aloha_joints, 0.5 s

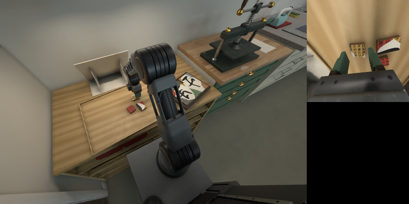R joints 0 32 103 0 45 88, 519 0 59, 0 0 -100, -100 -4 0, 53. Torso joints 448. Base. Head -27 54. Camera 5 134 666, 52 -27 -81, -46 -89 0
[0.000, 0.555, 1.801, -0.005, 0.786, 1.533, 0.56, 0.448, 0.000, 0.000, 0.000, -0.476, 0.943]

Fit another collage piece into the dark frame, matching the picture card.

[-0.018, 0.571, 1.803, 0.002, 0.764, 1.592, 0.56, 0.448, 0.000, 0.000, 0.000, -0.476, 0.942]
